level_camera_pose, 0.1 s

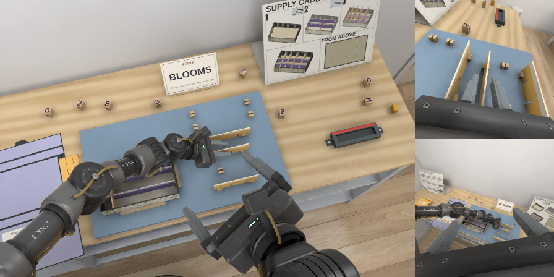R 16 562 147, -47 55 69, 72 -20 66, 110. L 52 1206 443, 79 58 20, 24 0 -97, 26. Base. Camera 2072, 0 93 37, 100 1 0
R504641287453555569572480566110 L513802361579558520524500403026 B500500500

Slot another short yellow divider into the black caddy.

L513802361579558520525500403000
